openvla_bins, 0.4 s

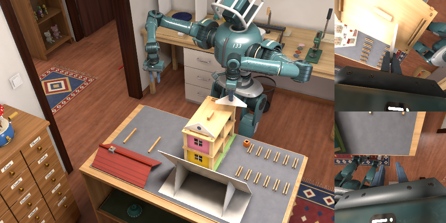R -69 -182 1968, 7 76 65, -97 -12 24, 30. L 314 -69 1675, 6 76 64, 28 -63 72, 5. Base. Camera 1419, -6 -76 -65

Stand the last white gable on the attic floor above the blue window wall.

128 128 128 128 128 128 69 106 99 181 131 158 153 0 128 128 128
